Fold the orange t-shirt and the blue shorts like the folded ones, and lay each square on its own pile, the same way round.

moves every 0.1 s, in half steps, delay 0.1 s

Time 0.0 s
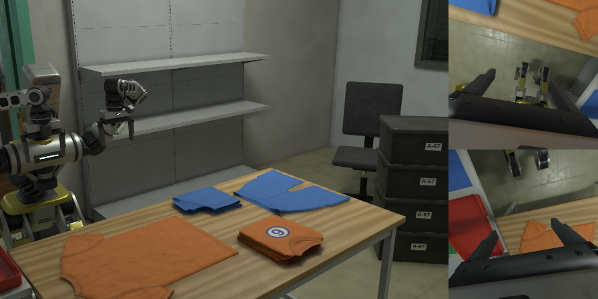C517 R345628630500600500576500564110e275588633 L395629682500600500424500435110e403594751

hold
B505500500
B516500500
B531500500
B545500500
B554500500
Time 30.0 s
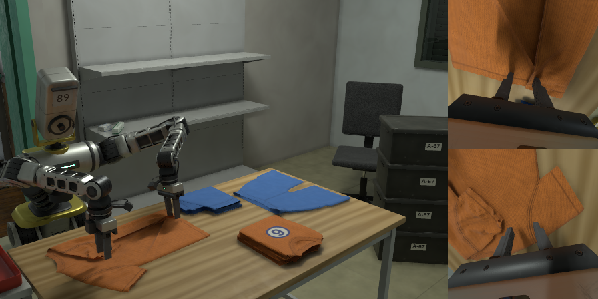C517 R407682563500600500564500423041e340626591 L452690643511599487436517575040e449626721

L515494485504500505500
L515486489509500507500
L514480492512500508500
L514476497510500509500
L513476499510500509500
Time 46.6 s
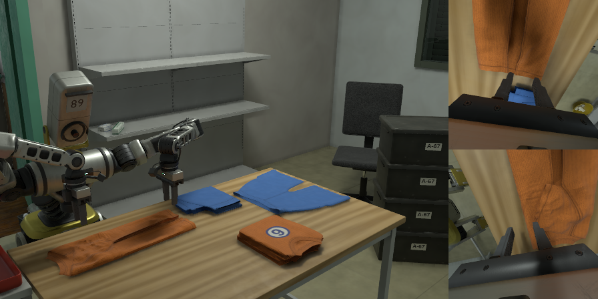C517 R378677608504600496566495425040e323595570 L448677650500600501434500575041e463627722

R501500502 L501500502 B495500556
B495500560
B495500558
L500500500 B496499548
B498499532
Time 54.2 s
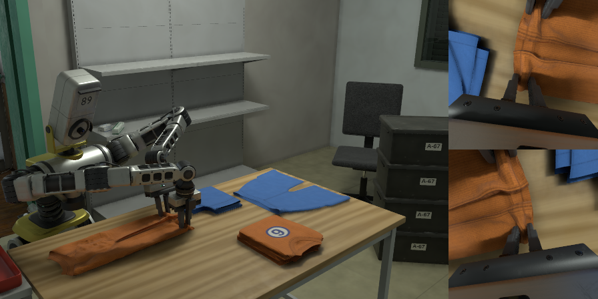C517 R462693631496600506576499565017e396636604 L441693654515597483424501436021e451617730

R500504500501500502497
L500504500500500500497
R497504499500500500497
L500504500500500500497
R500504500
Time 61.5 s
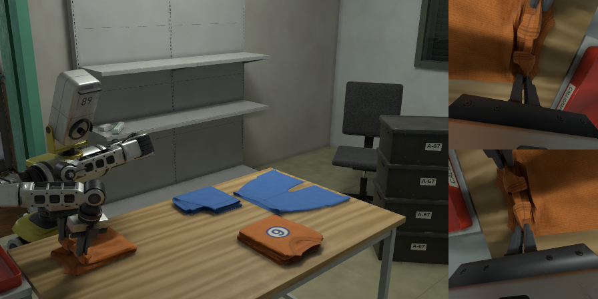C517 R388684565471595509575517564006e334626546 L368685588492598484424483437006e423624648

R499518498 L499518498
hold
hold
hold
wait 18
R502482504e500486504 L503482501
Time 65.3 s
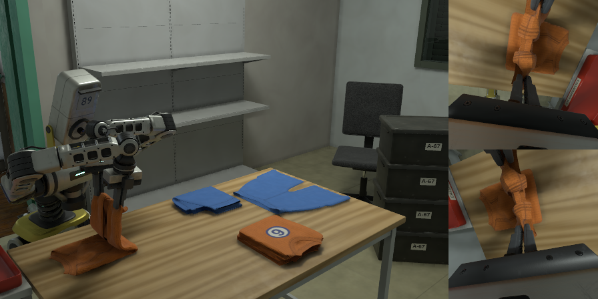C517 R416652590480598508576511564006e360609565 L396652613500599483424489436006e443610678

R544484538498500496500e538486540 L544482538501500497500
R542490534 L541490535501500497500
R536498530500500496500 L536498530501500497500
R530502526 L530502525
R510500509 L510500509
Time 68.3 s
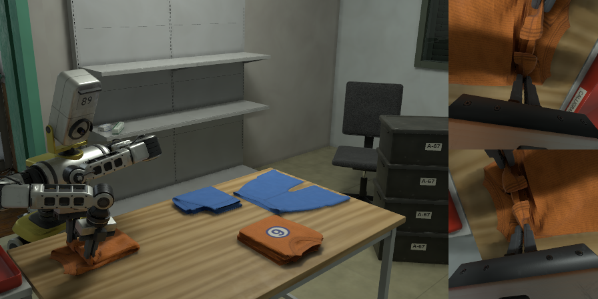C517 R393687569471595509575517563006e340626547 L373687592492598483425483436006e429625652

R500500500500500500540 L500500500500500500540
hold
hold
hold
hold
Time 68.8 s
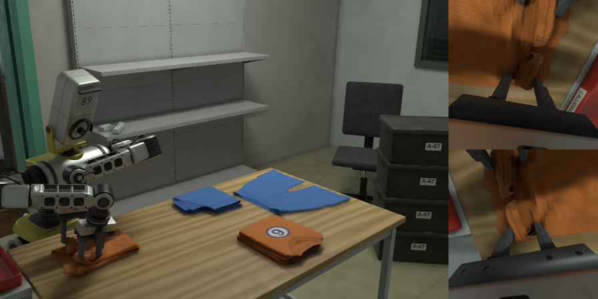C517 R393687569471595509575517563046e340626547 L373687592492598483425483437046e429625651

hold
R500498500 L499498498
R496486495 L496488495
R491474493 L491474493
R490466491e486484503 L488466492
R491466493e489482505 L491466493
R497472497 L497472497
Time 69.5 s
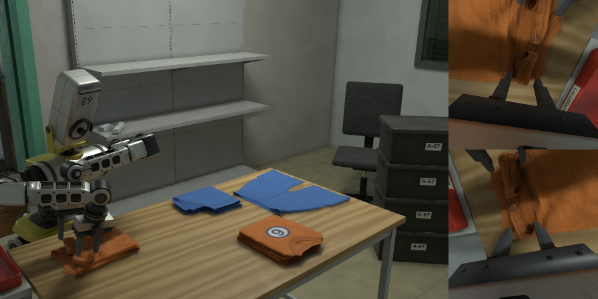C517 R391681567471595509575517563046e337623548 L371681591492598483425483436046e427623651

R503478501498500501500 L503478501498500501500
R513484510494498502500 L513484510494500502500
R524486521493498503500 L524488521494500502500e532488530
R536488530493500503500 L535490531494500502500
R546492537492500501500 L544490538494498502500
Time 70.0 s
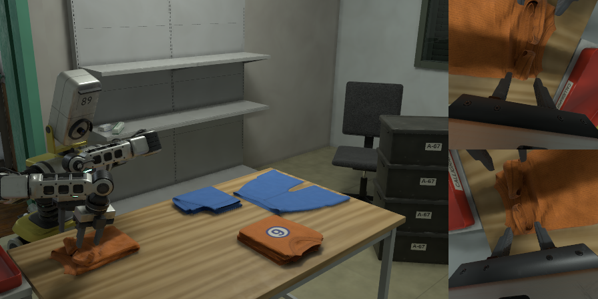C517 R395676570469595505574521563046e343620551 L374676594490598480425480437046e432620657

R551494544492498501500 L551492544493498503500
R552496543494498500500 L551496546493500503500
R549498540494500500500e558486535 L546500544494500502500
R543502536492500501500 L542502539494500502500
R537506532492498501500 L538506534494498502500
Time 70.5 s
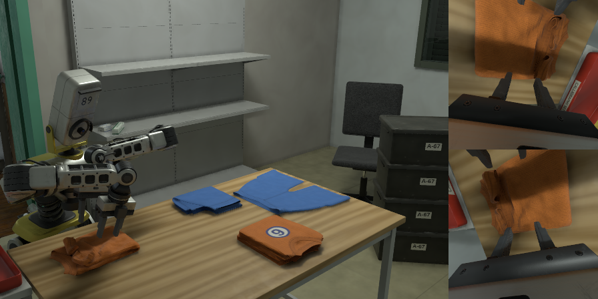C517 R408675581468595498574526562046e359617559 L387675605488596473426474438046e446622672

R536512530492498501500 L535510531495498504500
R533516527494498500500 L531516528495500504500e528514547
R532518526494498500500 L530518526496500502500e525512544
R529520523494500500500 L527518523496500502500e521514541
R525520520494500502500 L524520522496500502500
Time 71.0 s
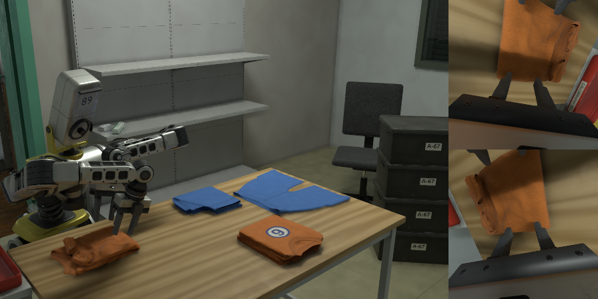C517 R417678589467594491572532561046e370618567 L396678614486594469427468439046e454626685

R520518518496498502500 L521518519496498502500
R517514515496498500500 L518516517
R510508509 L510510509498500501500
hold
hold
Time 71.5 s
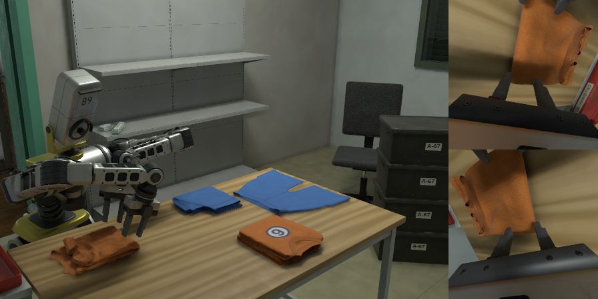C517 R422682593466593487572534561046e375620571 L400682618484593466428466440046e456629691

hold
R500508500 L500506500
R500516500 L500514500
R499522498 L500522500
R499524498 L498526501
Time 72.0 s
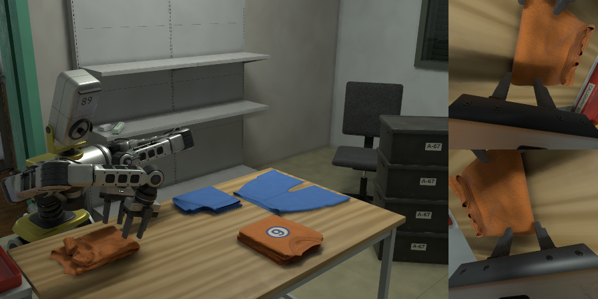C517 R422685593466593487572534561046e375621570 L400685618485593466428466440046e457630690

R497528499 L497526499
R497528499 L499526498
R500522500 L500522500
R500518500 L500518500
hold
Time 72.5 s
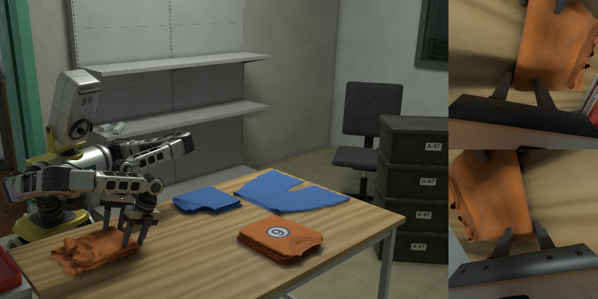C517 R421691593466593487572534561046e376624570 L400691617485593466428466440046e457633689

L500504500
R500502500
hold
R500502500501500502497 L500502500501500502497
hold
R500502500500500500497 L502502499500500500497
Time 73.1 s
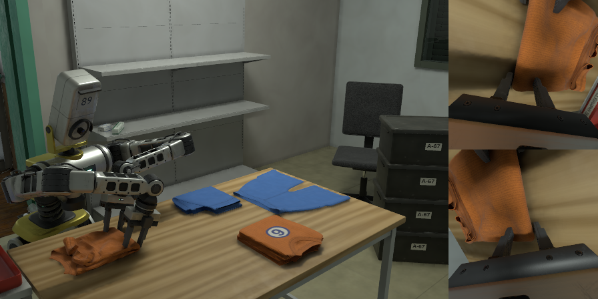C517 R421691593466593488572534561042e376625570 L400691617484593466428466440043e457634689

R500502500
R500502500500500500497 L500500500500500500497
hold
R500500500500500500497 L500500500500500500497
hold
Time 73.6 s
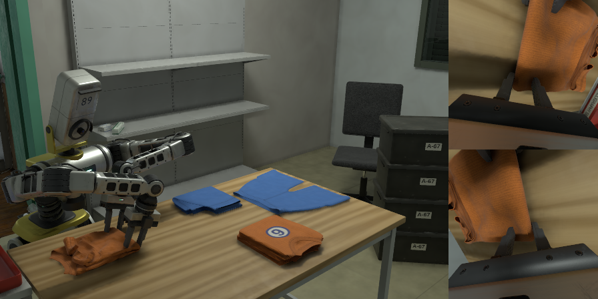C517 R421692593466593487572534561033e376625569 L400692617484593466428466440034e457634689

R500500500500500500497 L500500500500500500497
Re500490504
R500500500500500500497 L500500500500500500497
hold
R499500498500500500497 L500500500500500500497
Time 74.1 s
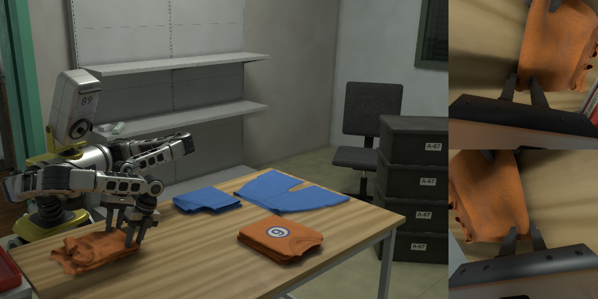C517 R421692593466593487572534561028e376623570 L400692617484593466428466440028e457634689

hold
R500500500500500500497 L500500500500500500497
hold
R500500500500500500497 L500500500500500500497
hold
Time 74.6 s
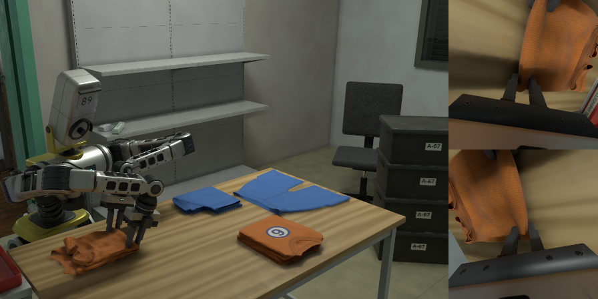C517 R421692593466593487572534561019e376623570 L400692617484593466428466440020e457634689

R500500500500500500497 L500500500500500500497
hold
R500500500500500500497 L502502499500500500497
hold
R500502500500500500497 L500500500500500500497
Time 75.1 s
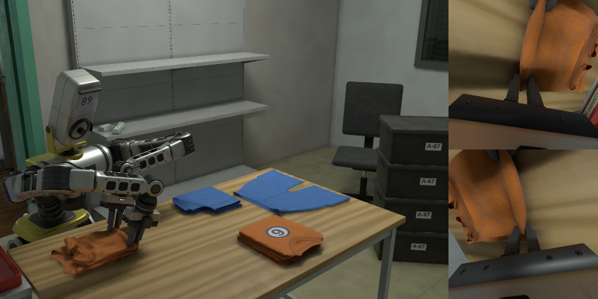C517 R421692593466593487572534561014e376623570 L400692617484593466428466440015e457634689

hold
R500502500500500500497 L500500500500500500497
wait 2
L500502500
hold
L500502500
hold
L500504500
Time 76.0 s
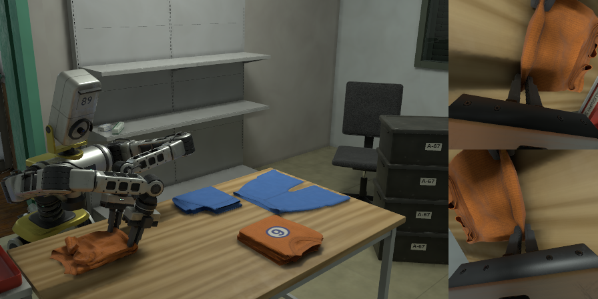C517 R421692593466593487572534561009e376623570 L400692617484593466428466440011e457634689

R500504500
hold
hold
hold
R495492493500500500497 L496492495500500500497
R490484491500500500505 L491482493
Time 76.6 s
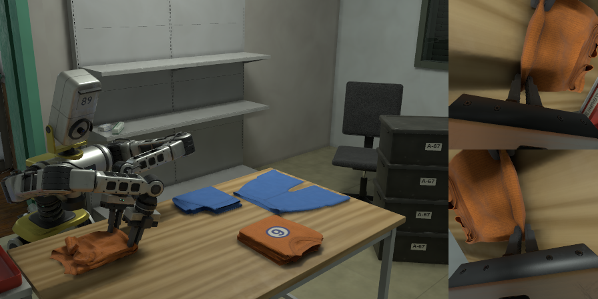C517 R421692593466593487572534561009e376623570 L400692617484593466428465440010e457634689

R487478490500500500505 L488478492502500499497
R489474489 L489476489
R486470488502500499500 L486472488
R486470488 L486470488499500498500
R486468488 L486468488501500497500
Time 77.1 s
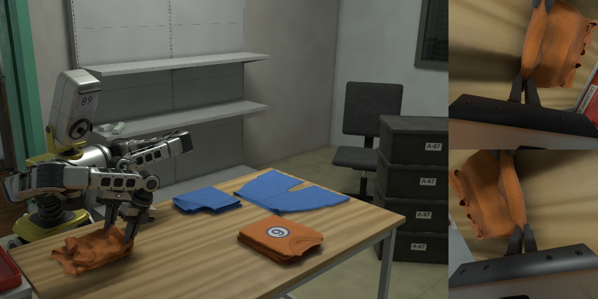C517 R418685590467594488572533561007e371620567 L397685615485593467428466439008e455630685

R487468490499500498500 L486466488e485472485
R486466488501500497500 L486466488502500499500
R486464488 L487464490501500497500
R486462488504500498500 L487462490501500497500
R487460490503500497500 L487460490501500497500
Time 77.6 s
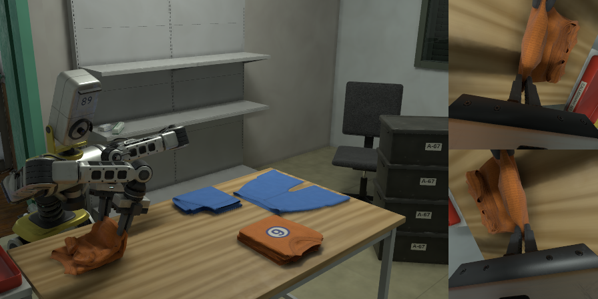C517 R414676587468594489572531561007e365616564 L393676612487594468427469439008e451623680

R490458491503500497500 L487458490503500497500
R490458491503500497500 L490456491503500497500
R491456493503502497500 L491456493503500497500
R493454494503500497500e479476502 L491454493505500496500
R495450493504500494500e477468507 L494450496505502496500
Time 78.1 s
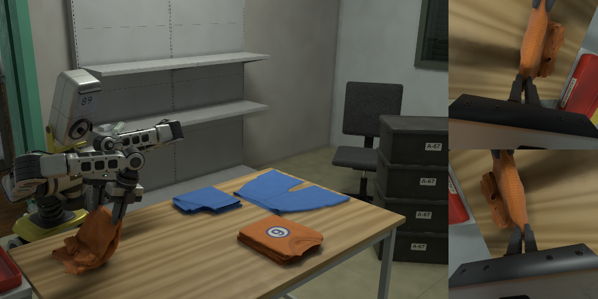C517 R411664585472596492574527562007e359611563 L390664609490595471426473438008e446616677

R493446494504502494500e474466511 L497448497504502494500
R493442494506504493500e475472508 L497444497505504491500
R494438496508504492500e476478504 L497438497507504491500
R493436494507506491500e474478504 L497436499507506491500
R493436494508508488500e470470510 L500436500509506490500
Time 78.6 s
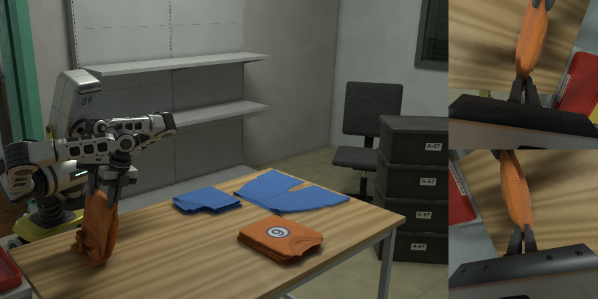C517 R410648583478598498577518562007e352603565 L389648608496597476423482439008e439607674

R493438494508508488500e470472510 L500438500508508488500
R493442494508508488500e474482504 L500442500510510487500
R493448494508510488500e476490499 L503448501510510487500
R494454496510510487500e477494497 L505454502508510488500
R497462497508512488500 L505464502507512486500
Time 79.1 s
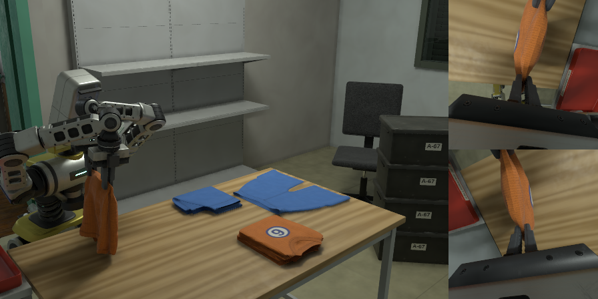C517 R408634582488599507582506556007e346599566 L390634609504599484418494444008e430601671

R498470496508512488500 L508470503507512486500e468474500
R499474498507514486500 L513474505507514486500e470470512
R502476499507516486500 L520476507507516486500e475470517
R506478500507518486500 L525478509507518486500e480474519
R511478500507522486500 L532478510507520486500e485478521
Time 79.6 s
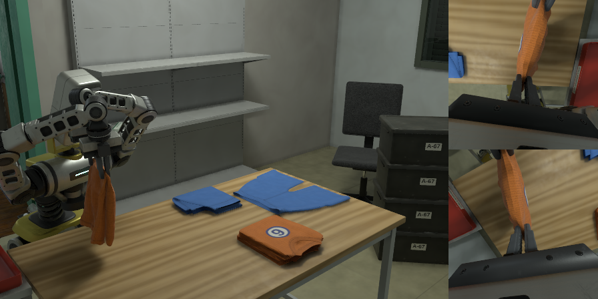C517 R408625581503599515589490544007e339598564 L393625610515598490411510456008e422593673

R513478501505524485500 L537478511505522485500e488480524
R516480502505524485500 L540478512505524485500e492480527
R516482502505524485500 L541482511505526485500e496484528
R517484504505524485500 L543484510504526483500e504490526
R518486506503526486500 L546484511502526484500e512496523
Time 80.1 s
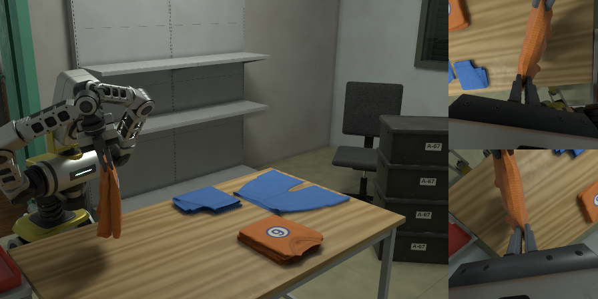C517 R411619581520596518594476523007e335597564 L404619613526596490406524477008e420589680

R518486506502526484500 L548486511502526484500e511496528
R519486505500526485500 L550488510502526484500e509492533
R520488507500526485500e491498499 L547488509500524485500e513494531
R519490509500524485500e491498499 L547490509501524487500e518502527
R518494508500524485500e487494505 L545494505501524487500
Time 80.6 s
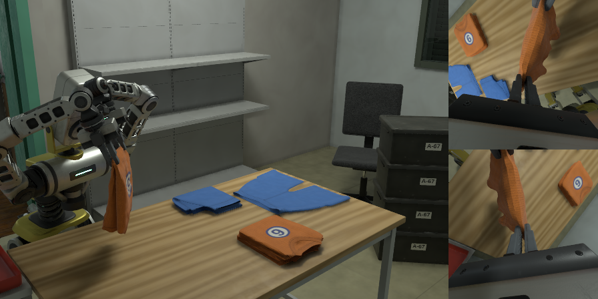C517 R417616583537592512593463500007e332596565 L417616616537592484407537500008e424588688

R518494506498522486500 L543494504498522486500
R516494507498520486500 L539494505498522486500
R516496507499520487500 L536494504498520486500
R516496507499520487500 L536496503497520486500
R516496507497518488500 L536498503497518488500
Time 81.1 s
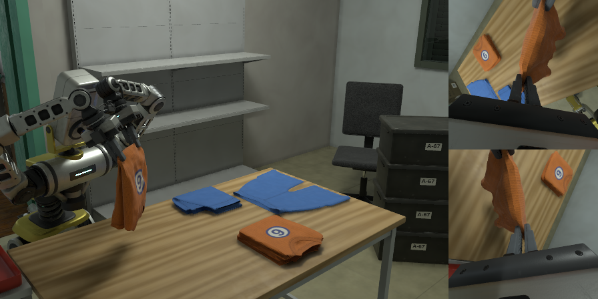C517 R421614585550587502585451482007e329594567 L428614617544586475415549518008e430590695

R516496508495518489500 L536498503497518488500
R516498507495518489500 L535498501497518488500
R516498507497518488500 L533498501495516489500
R516498507497516488500e504496505 L532498500495516489500
R514498507495514489500e508498503 L530496500496516491500
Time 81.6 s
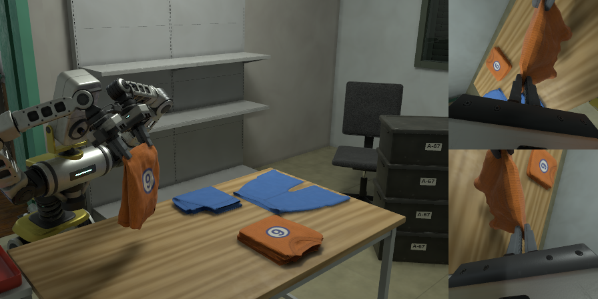C517 R426614587558581491576442470007e329591570 L437614617548580464424559529008e436594701

R514498507496514491500e509496505 L530498500496514491500
R514498507496514491500e510494509 L530500499496514491500
R515498505494514492500 L528498499496512491500
R515500505494512492500 L526498500496512491500
R513498505497512493500 L524498501495512493500
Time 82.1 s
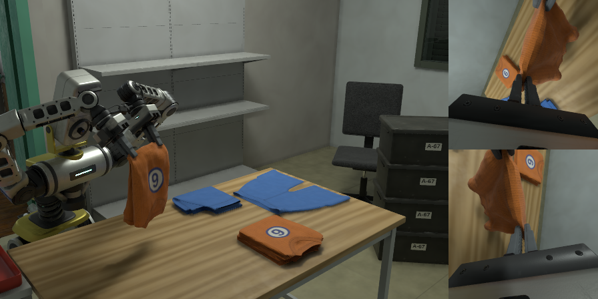C517 R430613589563575479566434464007e331589573 L445613617550574455434566536008e441598707

R513500505497512493500e512496508 L523500499495512493500
R513500505495510493500e517498504 L522500500495510493500
R510500504496510495500e515498505 L519500499498508494500
L513500499498506496500
hold
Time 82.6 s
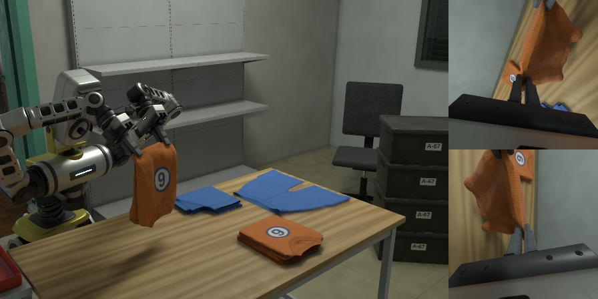C517 R433613590565570471559429460007e334588575 L451613617549570448441570540008e444601710

hold
R500500500
hold
hold
hold
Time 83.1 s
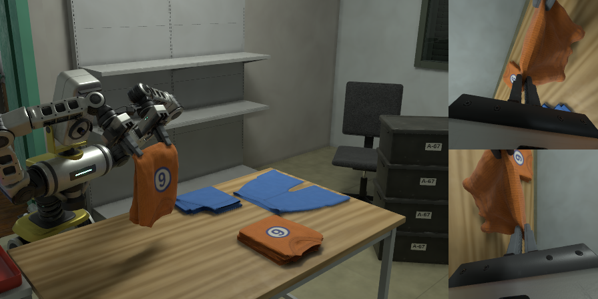C517 R433613590565570471559429460007e334588575 L451613617549570448442571540008e444601710

hold
hold
hold
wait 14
B492500500
B478500500
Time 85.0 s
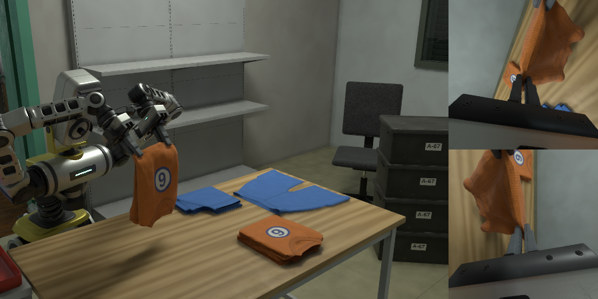C517 R433613590565570471559429460007e333588575 L451613617549570448442571540008e443601711

B464500500
B457500500
L498498501 B461500500
B474500500
B491500501
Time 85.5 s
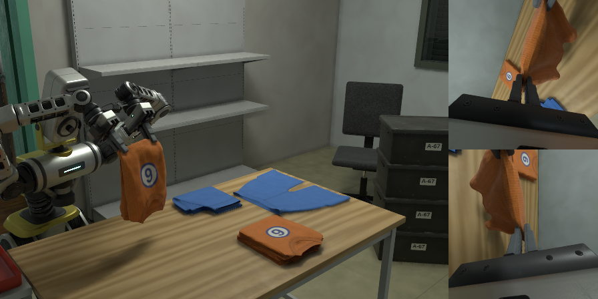C517 R417613601565570470558429460007e318588586 L435613628549570448442571540008e427601722

B501500506
B504500513
B504500522
L499498503 B504500530
B505500537
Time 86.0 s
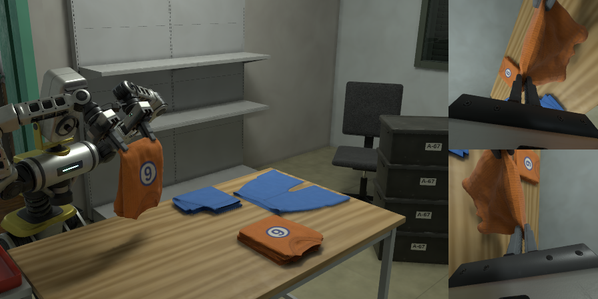C517 R421613605566570474560429463007e325588585 L438613633551570450440571537008e426601727

R501500502 B505500544
L501500502 B506500551
B507501557
B508501562
B508501567
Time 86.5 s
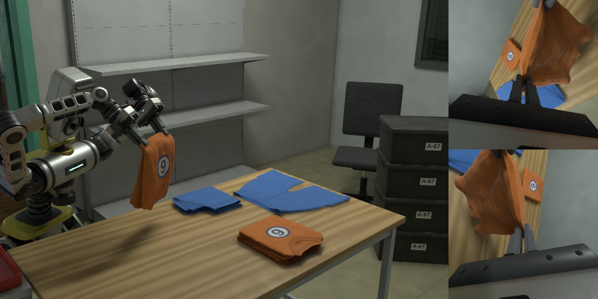C517 R437613623570570487566429475007e347588584 L448613653560570461434571525008e418601744

B508500572
R501498502 B509500576
B510501578
L501500502 B510501580
R500500500499498498500 L501500502500498500500 B510501582
